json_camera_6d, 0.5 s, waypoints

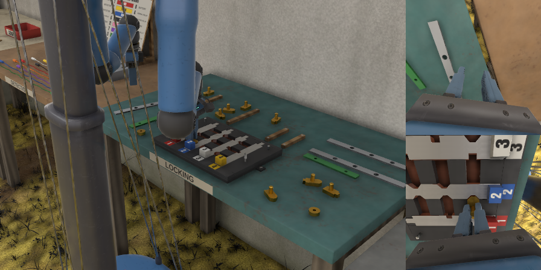R -39 2 1631, 0 89 46, -59 37 -72, 11. L -280 -219 1967, 0 90 45, -20 -44 88, 37. Base. Camera 769, 0 -90 -44
{"right": {"position": [-0.039, 0.002, 1.631], "rotation": [0.805, 0.272, -0.527, -0.594, 0.368, -0.716], "gripper": 0.011}, "left": {"position": [-0.280, -0.219, 1.967], "rotation": [-0.979, 0.089, -0.182, -0.203, -0.437, 0.876], "gripper": 0.037}, "base": [0.000, 0.000, 0.000]}

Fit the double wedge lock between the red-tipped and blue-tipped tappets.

{"right": {"position": [-0.039, 0.006, 1.632], "rotation": [0.805, 0.273, -0.527, -0.594, 0.369, -0.715], "gripper": 0.026}, "left": {"position": [-0.280, -0.219, 1.967], "rotation": [-0.979, 0.089, -0.182, -0.203, -0.437, 0.876], "gripper": 0.037}, "base": [0.000, 0.000, 0.000]}
